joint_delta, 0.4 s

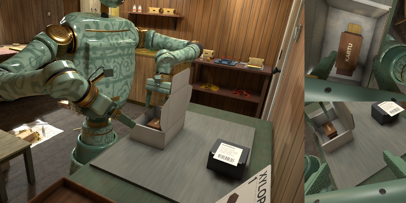R joints 57 60 -36 91 144 -98 -32, 509 -285 224, 11 75 -65, 99 -13 1, 110. L joints 92 27 -94 116 106 -89 41, 399 26 130, 5 -21 -98, -97 -25 1, 73. Torso joints 324. Base. Camera 969 -692 519, -59 72 -37, 75 66 7

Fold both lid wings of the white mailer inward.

R500500500498501499499500 L500498500498500500499500 B473462585
